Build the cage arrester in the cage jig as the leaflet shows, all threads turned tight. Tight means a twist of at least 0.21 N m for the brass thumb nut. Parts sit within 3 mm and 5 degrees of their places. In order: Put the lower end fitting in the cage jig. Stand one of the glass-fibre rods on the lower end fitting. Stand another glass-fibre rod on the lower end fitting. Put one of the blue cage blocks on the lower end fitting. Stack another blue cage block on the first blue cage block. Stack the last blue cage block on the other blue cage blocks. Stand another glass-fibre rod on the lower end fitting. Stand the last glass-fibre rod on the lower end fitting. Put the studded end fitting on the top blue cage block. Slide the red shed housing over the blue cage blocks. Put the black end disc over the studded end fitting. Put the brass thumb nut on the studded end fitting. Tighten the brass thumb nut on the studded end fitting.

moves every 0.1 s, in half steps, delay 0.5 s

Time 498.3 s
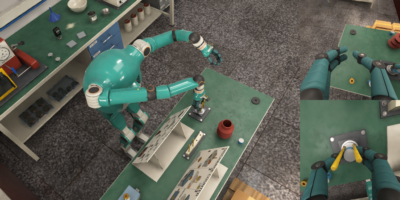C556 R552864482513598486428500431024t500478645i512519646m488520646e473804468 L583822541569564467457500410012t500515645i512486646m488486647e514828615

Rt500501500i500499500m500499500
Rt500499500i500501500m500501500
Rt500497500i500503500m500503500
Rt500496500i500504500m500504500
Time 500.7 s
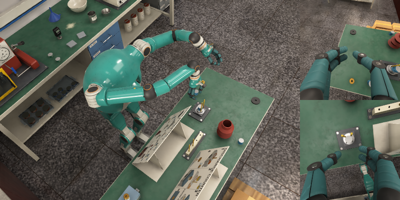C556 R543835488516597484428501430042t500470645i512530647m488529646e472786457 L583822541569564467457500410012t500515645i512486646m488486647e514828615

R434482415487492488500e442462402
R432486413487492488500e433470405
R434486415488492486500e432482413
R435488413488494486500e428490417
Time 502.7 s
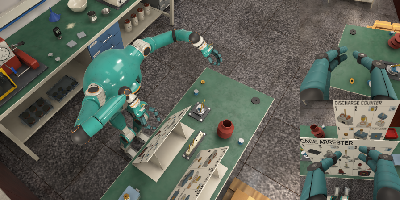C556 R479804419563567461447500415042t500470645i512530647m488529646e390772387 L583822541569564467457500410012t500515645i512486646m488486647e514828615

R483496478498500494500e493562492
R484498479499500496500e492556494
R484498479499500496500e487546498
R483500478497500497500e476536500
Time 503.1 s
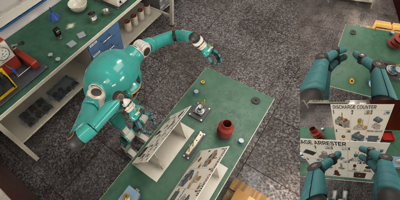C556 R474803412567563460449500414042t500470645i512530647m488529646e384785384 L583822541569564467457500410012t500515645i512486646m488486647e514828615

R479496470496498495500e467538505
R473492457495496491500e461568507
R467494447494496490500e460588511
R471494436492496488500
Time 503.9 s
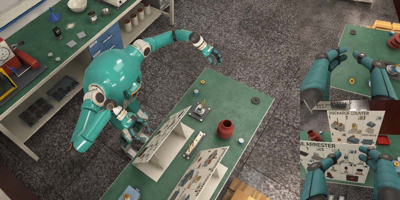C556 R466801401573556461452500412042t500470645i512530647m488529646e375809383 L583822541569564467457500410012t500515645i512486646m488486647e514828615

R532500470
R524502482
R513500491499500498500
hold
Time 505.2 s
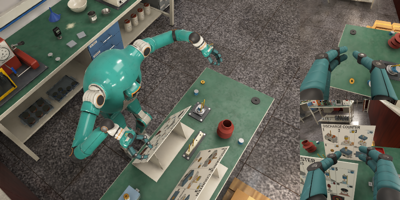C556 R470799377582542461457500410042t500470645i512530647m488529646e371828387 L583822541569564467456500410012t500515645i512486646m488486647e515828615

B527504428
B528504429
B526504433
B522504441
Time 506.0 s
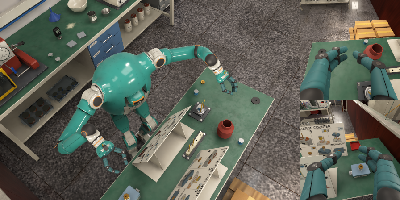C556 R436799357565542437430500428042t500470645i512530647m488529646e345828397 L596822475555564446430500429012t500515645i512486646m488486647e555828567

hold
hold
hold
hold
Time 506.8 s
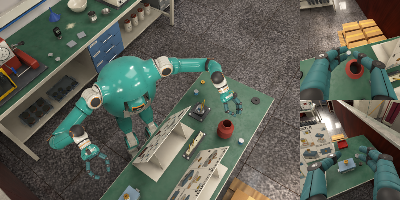C556 R417799351554542427420500441042t500470645i512530647m488529646e334828405 L594822442546564438419500441012t500515645i512486646m488486647e568828539

L522544483522504515500t500519500i500481500m500481500
L524552481525504518500t500520500i500480500m500479500
L525558480527506519500
L528560478529506520500i500492500
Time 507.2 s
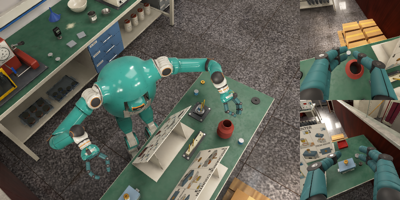C556 R417799351554543427420500441042t500470645i512530647m488529646e334828405 L594822442546564438419500441012t500515645i512486646m488486647e568828539

L528560477531506520500
L526560478530504518500m500499500
L525558480528504515500
L522556481525504514500
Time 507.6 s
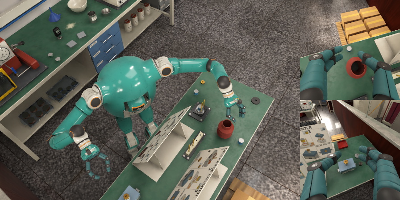C556 R417799350554543427419500441042t500470645i512530647m488529646e334828405 L597831438536577448417500444043t500531646i512471646m488471647e571823534

L520554482521504512500
L514550486516504508500
L510542491509502504500
L507532494504500501500
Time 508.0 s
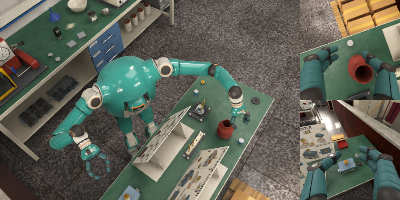C556 R417799350554543427419500441042t500470645i512530647m488529646e334828405 L603845433521591465415500448057t500538645i512463646m488463647e573821521

L503516497
hold
L500500500
hold
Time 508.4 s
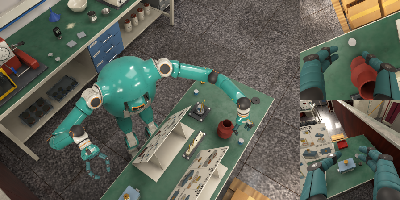C556 R417799351554543427419500441042t500470645i512530647m488529646e334828405 L606855430512597479413500450058t500538645i512463646m488463647e572822507

hold
hold
hold
L500522489t500499500i500501500m500501500
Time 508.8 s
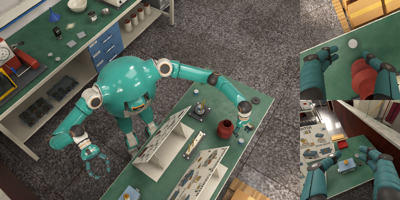C556 R417799351554542427420500441042t500470645i512530647m488529646e334828405 L607861429510598482413500451058t500538645i512463646m488463647e571824505

L500544477t500495500i500503500m500504500e490524477
L499554474t500497500e487530473
L502552479501500498500t500497500m500502500
L502544488t500493499i500506499m500506499
L502532494t500498500i500501500m500502500
L503518499t500494499i500504499m500505499
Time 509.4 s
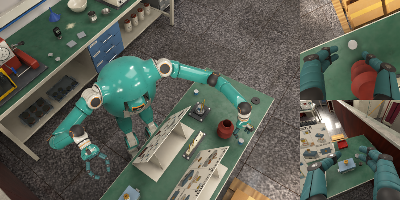C556 R417799351554542427420500441042t500470645i512530647m488529646e334828405 L607864427510598482413500451057t500538645i512464646m488463647e571824505

Lt500502500i500500501m500499500
hold
Lt500497501i500503501m500503501
L500500500i500505500m500504500
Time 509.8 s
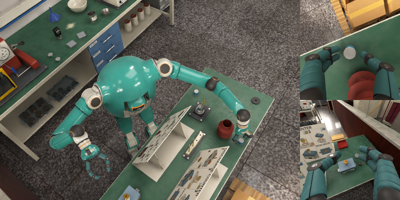C556 R417799350554543427419500441042t500470645i512530647m488529646e334828405 L608873423510598482413500451050t500534645i512467646m488467647e568829500

Lm500505500
Lt500495500i500506500m500505500
Lt500495500i500505500m500505500
Lt500495500i500505500m500505500
Lt500495500i500505500m500505500
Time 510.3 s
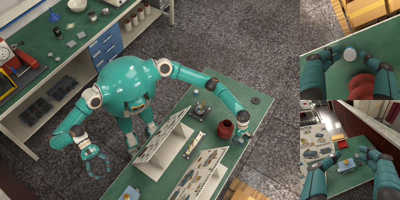C556 R417799351554542427420500441042t500470645i512530647m488529646e334828405 L608876423511598482413500451046t500532645i512468647m488469646e568830500

Lt500499500i500505500m500505500
Lt500501500i500505500m500505500
Li500506500m500500499
Lt500495498i500502499m500502499
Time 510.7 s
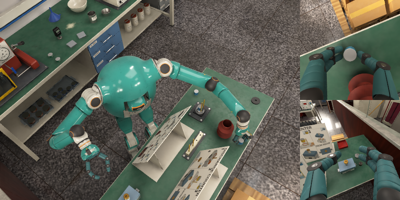C556 R417799351554543427420500441042t500470645i512530647m488529646e334828405 L608876423511598482413500451033t500525646i512475647m488475647e568830500

Lt500489497i500503498m500504498
Lt500489497i500504498m500506499
hold
Lt500492498
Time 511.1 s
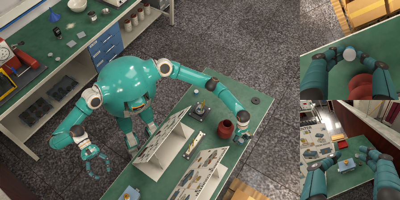C556 R417799351554542427420500441042t500470645i512530647m488529646e334828405 L608876423511598482413500451027t500523646i512479647m488479647e568830500

Li500506498m500506498
hold
L500496500
L500480500m500507498
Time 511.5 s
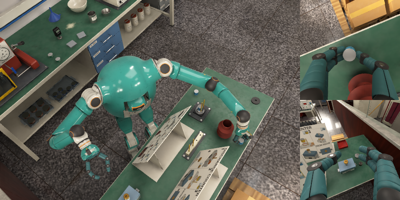C556 R417799350554543427419500441042t500470645i512530647m488529646e334828405 L608876423511598482413500451024t500521645i512480647m488479646e568830500

L499458502t500491497
L495438509
L491426518i500507498
L486422525t500490497m500509498
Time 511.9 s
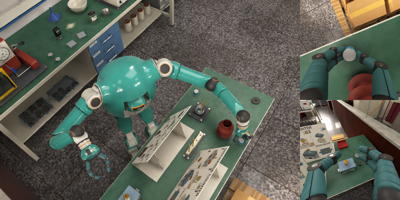C556 R417799351554542427420500441042t500470645i512530647m488529646e334828405 L608876423511598482413500451024t500521646i512480646m488480646e568830500

L483422532t500489496m500509497
L483430534i500508497e510478525
L484436530501500503500i500508498e507480520
L486446525e507470520
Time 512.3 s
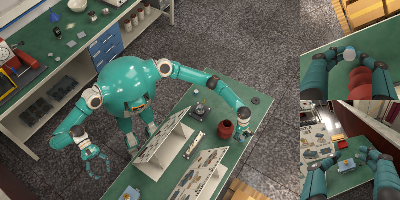C556 R417799350554542427420500441042t500470645i512530647m488529646e334828405 L607866424511598482413501451024t500521645i512480646m488480646e569827501

L490454520e508460524
L492462516e506460524
L493474512e504468519
L497484507e502480511
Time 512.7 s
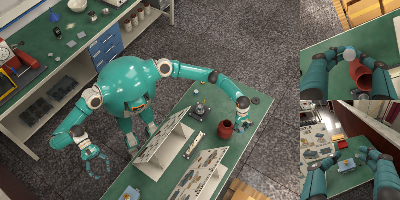C556 R417799351554543427420500441042t500470645i512530647m488529646e334828405 L604850431511598482413501451023t500521645i512481646m488480646e572821507

hold
L500500500
hold
hold
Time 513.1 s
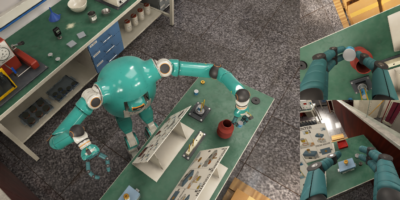C556 R417799351554542427420500441042t500470645i512530647m488529646e334828405 L601841436511598482413501451023t500521645i512481647m488480646e574813512

hold
B499499503
B497495511
B495489522
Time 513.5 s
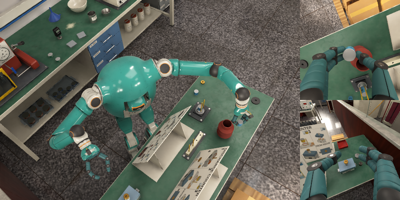C556 R417799350554543427420500441042t500470645i512530647m488529646e334828405 L601840436510598482413500451023t500521645i512481647m488480646e574811513

B492483534
B490478545
B488474554
B487470561
B486467567
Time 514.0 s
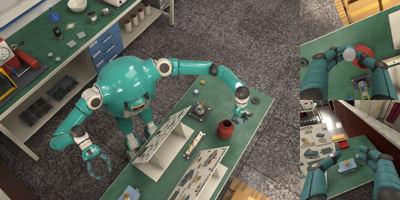C556 R419799350555543428421500439042t500470645i512530647m488529646e335828404 L602840440511598483414500449023t500521645i512481647m488480646e573811515

B485464572
B484463575
B484463576
B485464574
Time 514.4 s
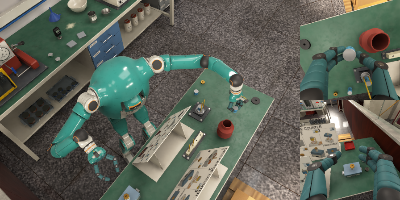C556 R430799349565543437430500428042t500470645i512530647m488529646e339828392 L598840464513598484422500437023t500521645i512481647m488480646e561811532

B486465571
B486468565
B487472558
B489476550
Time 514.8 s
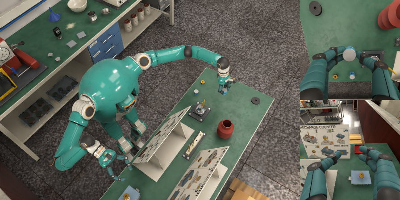C556 R447799350577543453448500415042t500470645i512530647m488529646e349828372 L586839499516598487438500422023t500521645i512481647m488480646e535811557

B491480541
B494485530
B496491518
hold
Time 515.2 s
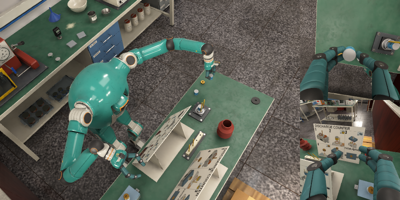C556 R462799354585543468464500407042t500470645i512530647m488529646e363828355 L570839526518598491453500412023t500521645i512481647m488480646e505811576

hold
hold
hold
hold
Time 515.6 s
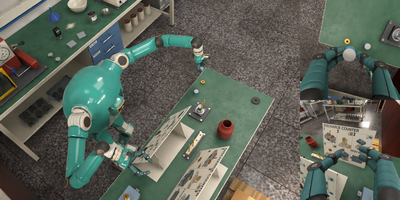C556 R471799358588543479477500403042t500470645i512530647m488529646e372828347 L555839543520598493466500406023t500521645i512481647m488480646e486811584

hold
hold
L498500496
L492504477500502500500
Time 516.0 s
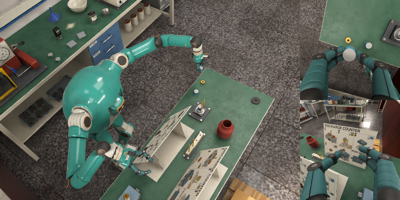C556 R472799359588543480478500402042t500470645i512530647m488529646e373828346 L555840544519598493466500406023t500521645i512481647m488480646e484811584

L487508455
L482510433502504499500
L478512421502506499500e515502478
L474516409500508500500e521502471
L473516408500506500500
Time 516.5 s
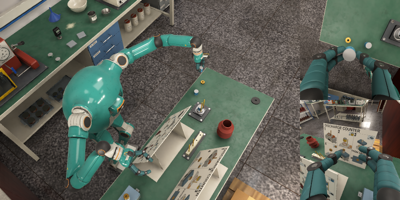C556 R472799359588543480478500402042t500470645i512530647m488529646e373828346 L555840544519598493466500406023t500521645i512481647m488480646e484811584

L472518406501506502500
L474516405500506500500e525502453
L475516407500506500500e524498451
L477516410502506499500
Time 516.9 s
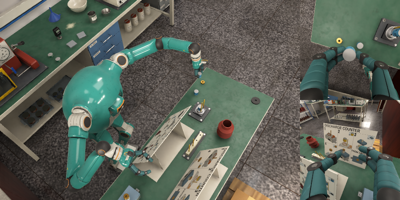C556 R472799359588543480478500402042t500470645i512530647m488529646e373828346 L551842531520598494463502407023t500521645i512481647m488480646e487813580

L482520416502506499500
L492518427500506500500
L503518442t500490497m500510497
L512518455500502500500
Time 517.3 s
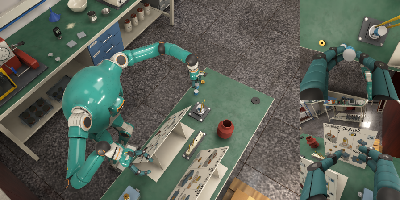C556 R472799359588543480478500402042t500470645i512530647m488529646e373828346 L545846510519598494459502409023t500521645i512481647m488480646e492815571

L518516470
L518512483
L512506493
L504502498499500498500
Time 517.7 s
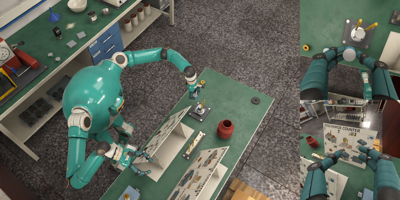C556 R472799359588543480478500402042t500470645i512530647m488529646e373828346 L542850492519598494455504411023t500521645i512481647m488480646e497817558

hold
hold
hold
hold
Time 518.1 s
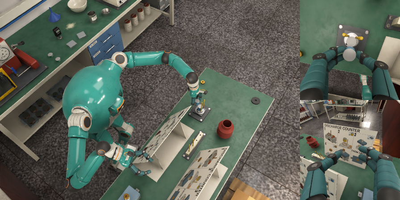C556 R472799359588543480478500402042t500470645i512530647m488529646e373828346 L545853485519598494454504411023t500521646i512481647m488480646e499818551

hold
L512500493
L522502486503500501500
L524506485
L518508488
L510510493
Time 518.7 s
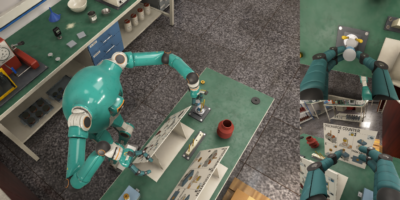C556 R472799359588543480478500402042t500470645i512530647m488529646e373828346 L546854485519598494454503411023t500521646i512481647m488480646e499818551

L503510496
L502506499
hold
hold
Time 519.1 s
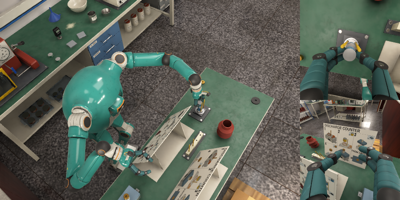C556 R472799359588543480478500402042t500470645i512530647m488529646e373828346 L549854482519598495454504411023t500521646i512481647m488480646e500818547

hold
L500500500t500495498i500504499m500505498
Lt500499500i500501500m500501500
Lt500502500i500498500m500498500
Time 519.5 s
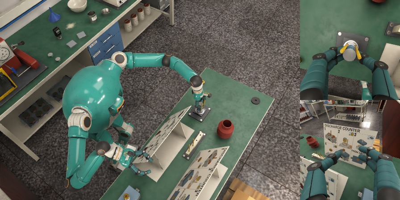C556 R472799359588543480478500402042t500470645i512530647m488529646e373828346 L550856481519598495454504411024t500521646i512481647m488480646e500818545

Lt500503500i500497500m500497500
Lt500504500i500496500m500496500
Lt500507500i500491500m500492500
Lt500506500i500492500m500494500
Lm500495500
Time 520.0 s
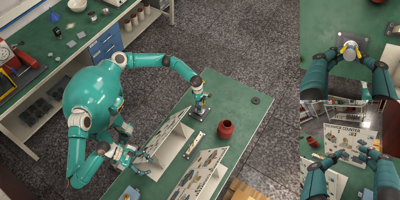C556 R472799359588542480478500402042t500470645i512530647m488529646e373828346 L551856481519598495454504411025t500522646i512481647m488480646e500818545

hold
hold
hold
hold
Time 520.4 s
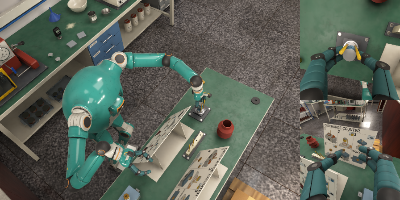C556 R472799359588543480478500402042t500470645i512530647m488529646e373828346 L551856481519598495454504411033t500526646i512476647m488475647e500818545

L496476502
L490454503t500504500i500497500m500496500
L487444509499496498500t500508500i500493500m500492500
L481452519497492495500m500493500
L479476536493484488500
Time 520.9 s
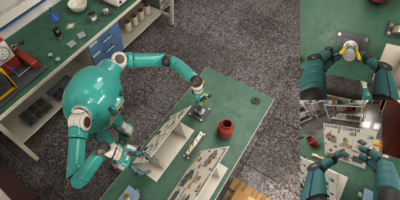C556 R472799359588543480478500402042t500470645i512530647m488529646e373828346 L551856481519598495454504411043t500530646i512470647m488471647e500818545

L475504550491478482500
L474516557490476481500
L476514556490476478500e470520575
L475516554492474477500
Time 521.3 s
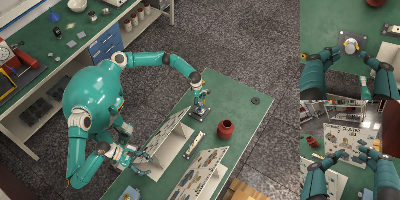C556 R472799359588542480478500402042t500470645i512530647m488529646e373828346 L548847483520598495456504410051t500535646i512467647m488466647e500815547

L474518553495474478500
L477518553495474478500
L477522553496474480500
L476526552498474479500
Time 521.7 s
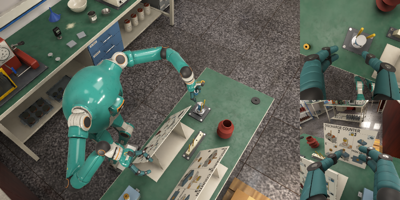C556 R472799359588542480478500402042t500470645i512530647m488529646e373828346 L544847494535593493472503404057t500538646i512464647m488464647e496816562

L477528546499476478500
L482532542500478479500
L486534537502480483500
L495534532501482486500
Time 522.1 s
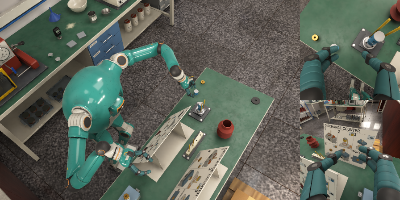C556 R472799359588542480478500402042t500470645i512530647m488529646e373828346 L539851506552586498492502400057t500538646i512463647m488463647e489819576

L501534527502486487500
L507532517
L509524509501498497500
L507514505
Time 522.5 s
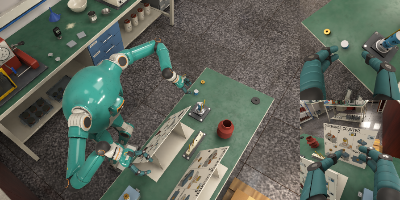C556 R472799359588542480478500402042t500470645i512530647m488529646e373828346 L535857516564576507511501401057t500538646i512463647m488463647e482821585

hold
hold
hold
hold
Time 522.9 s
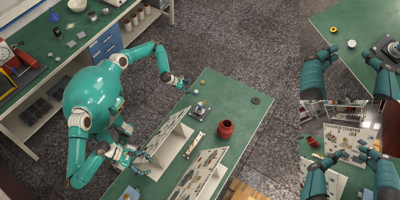C556 R472799359588543480478500402042t500470645i512530647m488529646e373828346 L536864521569571514519501402057t500538646i512463647m488463647e480824587

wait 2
L519516497500498500500t500499500i500501500m500501500
L538532495t500495499i500504499m500503500
L546540498t500496500i500504500
L541538501i500502500
L531534504t500493499i500505499m500506499
L523526506t500498500i500502500m500502500
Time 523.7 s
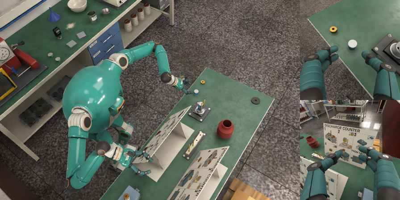C556 R472799359588542480478500402042t500470645i512530647m488529646e373828346 L536865522569571514519501402057t500538646i512463647m488463647e479825587

L513514502t500494499i500505500m500505500
Lt500502501i500499501m500499501
Lm500499500
Lt500497500i500504500m500504500
